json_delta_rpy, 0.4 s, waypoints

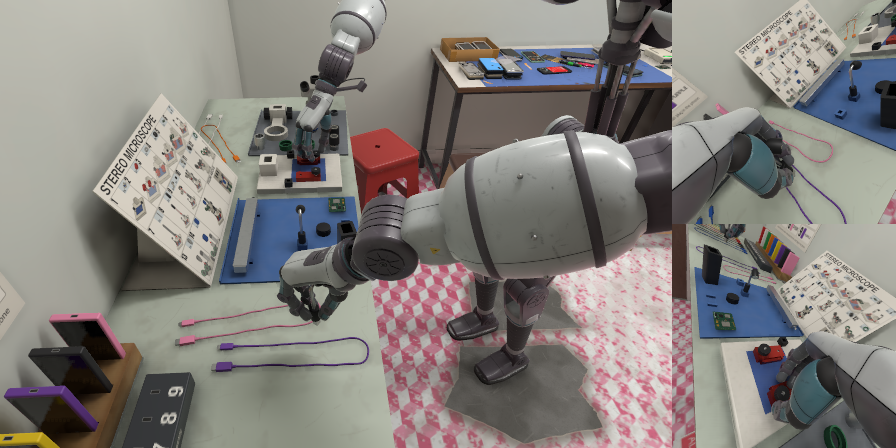R 604 -327 858, 0 0 -100, 88 47 0, 31, tips 21 32 153, 33 84 155, 9 84 154. L 778 271 913, 0 0 -100, -78 63 0, 5, tips 22 -44 152, 33 -68 154, 9 -71 154. Base. Camera 882 694 1478, -24 -72 -65, -95 32 -1

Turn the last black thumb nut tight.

{"right": {"position": {"x": -0.8, "y": -0.5, "z": 0.1}, "rotation": {"roll": 0.0, "pitch": 0.0, "yaw": 1.5}, "grip": 0.23, "thumb": {"thumb_x": 0.0, "thumb_y": 2.0, "thumb_z": 0.0}, "index": {"index_x": 0.0, "index_y": -4.0, "index_z": -1.0}, "middle": {"middle_x": 0.0, "middle_y": -2.0, "middle_z": 0.0}}, "left": {"position": {"x": 0.0, "y": 0.0, "z": 0.2}, "grip": 0.00, "thumb": {"thumb_x": 3.3, "thumb_y": -24.0, "thumb_z": -9.0}, "index": {"index_x": -3.2, "index_y": 14.0, "index_z": -5.6}, "middle": {"middle_x": -1.4, "middle_y": 13.1, "middle_z": -6.2}}, "base": {"forward": -0.1, "left": 0.0, "turn_left": 0.0}}
